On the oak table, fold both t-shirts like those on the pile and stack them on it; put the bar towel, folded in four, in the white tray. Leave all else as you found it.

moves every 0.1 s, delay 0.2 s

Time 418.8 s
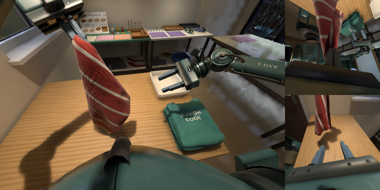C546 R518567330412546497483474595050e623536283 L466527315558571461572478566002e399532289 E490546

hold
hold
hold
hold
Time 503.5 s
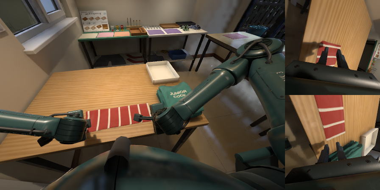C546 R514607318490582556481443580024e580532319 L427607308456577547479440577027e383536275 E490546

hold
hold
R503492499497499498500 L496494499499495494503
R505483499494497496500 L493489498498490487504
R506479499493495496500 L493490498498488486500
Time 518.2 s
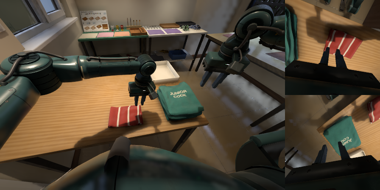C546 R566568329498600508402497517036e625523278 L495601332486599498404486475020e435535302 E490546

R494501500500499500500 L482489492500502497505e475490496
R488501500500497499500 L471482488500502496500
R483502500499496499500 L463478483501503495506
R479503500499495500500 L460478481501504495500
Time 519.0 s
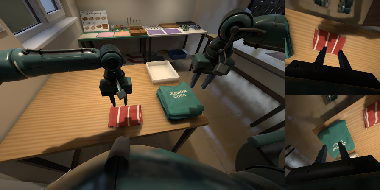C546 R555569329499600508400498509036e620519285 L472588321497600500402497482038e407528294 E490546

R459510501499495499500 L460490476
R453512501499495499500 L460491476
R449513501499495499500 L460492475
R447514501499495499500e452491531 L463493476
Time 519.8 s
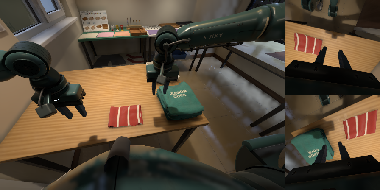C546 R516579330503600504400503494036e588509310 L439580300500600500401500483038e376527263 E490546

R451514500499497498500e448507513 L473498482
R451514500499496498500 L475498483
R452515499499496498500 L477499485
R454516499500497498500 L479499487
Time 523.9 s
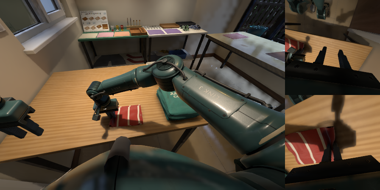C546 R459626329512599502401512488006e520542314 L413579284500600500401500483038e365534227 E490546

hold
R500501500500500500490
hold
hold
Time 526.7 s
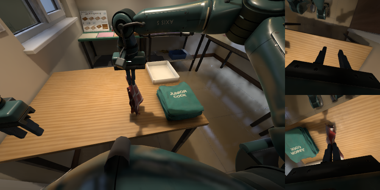C546 R489570336500600500400500492004e561509318 L413579284500600500401500483038e365534227 E490546

hold
hold
hold
hold
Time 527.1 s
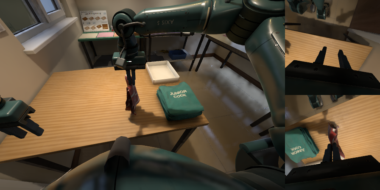C546 R489570336500600500400500492004e561509318 L413579284500600500401500483038e365534227 E490546

hold
hold
hold
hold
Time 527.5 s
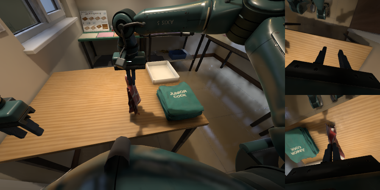C546 R489570336500600500400500492004e561509318 L413579284500600500401500483038e365534227 E490546

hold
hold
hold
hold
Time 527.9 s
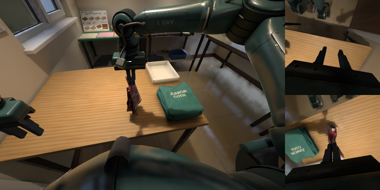C546 R489570336500600500400500492004e561509318 L413579284500600500401500483038e365534227 E490546

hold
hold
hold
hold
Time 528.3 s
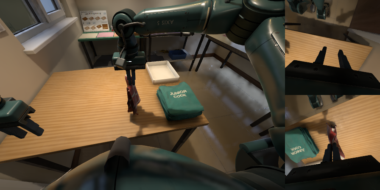C546 R489570336500600500400500492004e561509318 L413579284500600500401500483038e365534227 E490546

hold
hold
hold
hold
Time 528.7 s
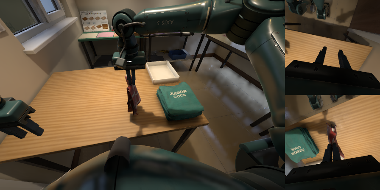C546 R489570336500600500400500492004e561509318 L413579284500600500401500483038e365534227 E490546

B503500500
B513500500
B527499500
B541499500
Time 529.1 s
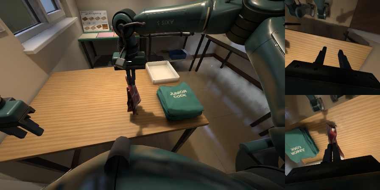C546 R489570336500600500400500492004e561510318 L413579284500600500401500483038e365534227 E490546

B551499500
B555499500
B553499500
B546499500
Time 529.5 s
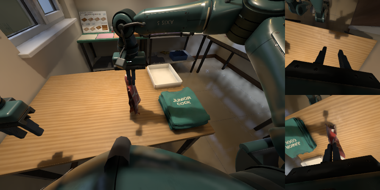C546 R489570336500600500400500492004e561509318 L413579284500600500401500483038e365534227 E490546

R500499499 B533499500
B518500500
hold
hold
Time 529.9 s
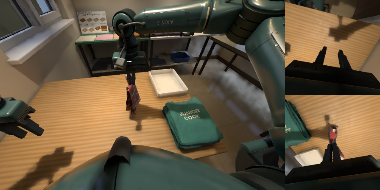C546 R489571336500600499400500492004e561509317 L413579283500600499401500483038e365534226 E490546

hold
hold
hold
hold
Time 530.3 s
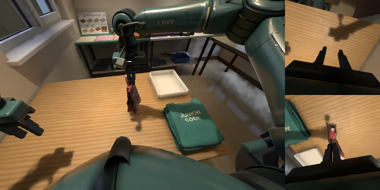C546 R489570336500600500400500492004e561509318 L413579284500600500401500483038e365534227 E490546

hold
hold
hold
hold
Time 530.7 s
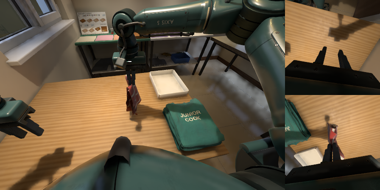C546 R489570336500600500400500492004e561509318 L413579284500600500401500483038e365534227 E490546

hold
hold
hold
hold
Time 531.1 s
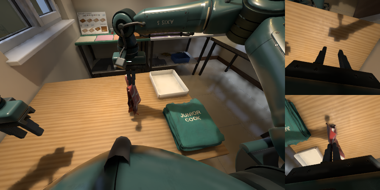C546 R489570336500600500400500492004e561509318 L413579284500600500401500483038e365534227 E490546

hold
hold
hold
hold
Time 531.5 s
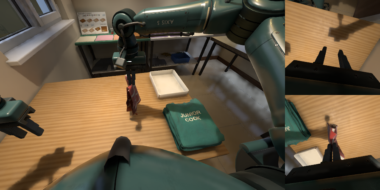C546 R489570336500600500400500492004e561509318 L413579284500600500401500483038e365534227 E490546

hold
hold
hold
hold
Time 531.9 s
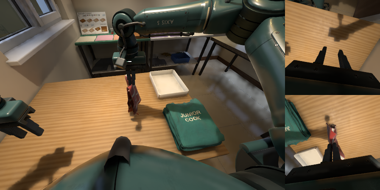C546 R489570336500600500400500492004e561509318 L413579284500600500401500483038e365534227 E490546

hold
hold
R504498504501503500500
R509496509502507501500
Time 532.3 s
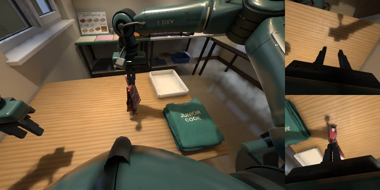C546 R489570336500600500400500492004e561509318 L413579284500600500401500483038e365534227 E490546

R515493514503512502500
R518491517504515502500
R520491519505516502500
R521492520505516502500
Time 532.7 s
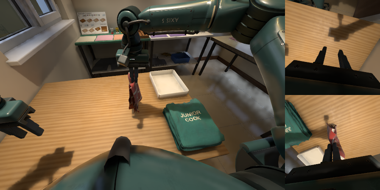C546 R493568339499600503400499502004e564509317 L413579284500600500401500483038e365534227 E490546

R521493521505516502500
R521493521504516502500
R522494521504516502500
R522495521505516502500
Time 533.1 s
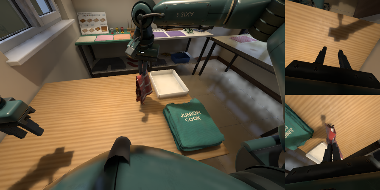C546 R502565348497599510404494526004e572507315 L413579284500600500401500483038e365534227 E490546

R522495521506515503500e515497494
R522496522506514505500e517498493
R524497523506514506500
R524496524506514506500
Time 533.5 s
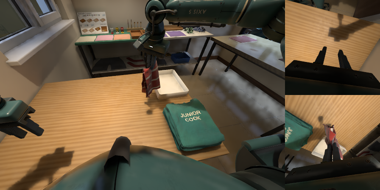C546 R511563357497598518413488548004e579506313 L413579284500600500401500483038e365534227 E490546

R524496524506515505500
R525497524506515505500
R525497524507514506500
R524498524507514506500
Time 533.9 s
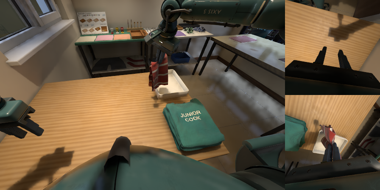C546 R522561368493596528427476564004e586508310 L413579284500600500401500483038e365534227 E490546

R522498525506514506500
R521498526506514506500
R520499527507513506500
R517500527509512507500e506503498
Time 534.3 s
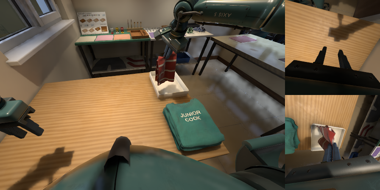C546 R532560379492592539446463575004e592510308 L413579284500600500401500483038e365534227 E490546

R515500528510511508500
R515500530510511509500
R514502530510510509500
R512502530510510508500
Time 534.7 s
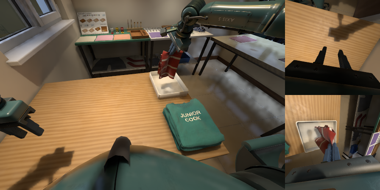C546 R540560391490585551465449579003e595512307 L413579284500600500401500483038e365534227 E490546

R509502525508508507500
R505502517506506505500
R503500509
R501500503501501501500
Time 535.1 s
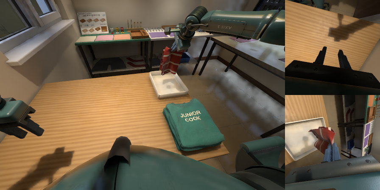C546 R545561403489576563484436575003e595516308 L413579284500600500401500483038e365534227 E490546

hold
hold
hold
hold
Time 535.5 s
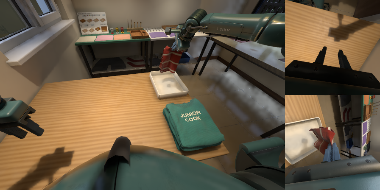C546 R546561406489574566488433573003e595517309 L413579284500600500401500483038e365534227 E490546

R500499499
R500499498
hold
hold
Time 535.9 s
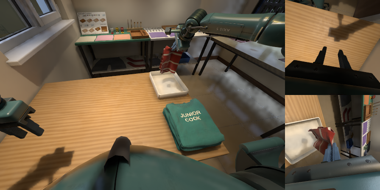C546 R546561406489574566487433573003e595517309 L413579284500600500401500483038e365534227 E490546

hold
hold
hold
hold
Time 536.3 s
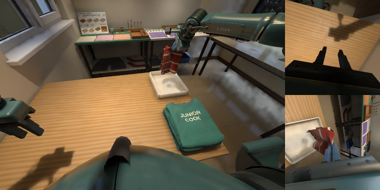C546 R546561405489574566487433573003e595517309 L413579284500600500401500483038e365534227 E490546

hold
hold
hold
hold
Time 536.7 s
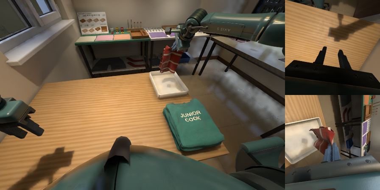C546 R546561405489574566487433573003e595517309 L413579284500600500401500483038e365534227 E490546

hold
hold
hold
hold
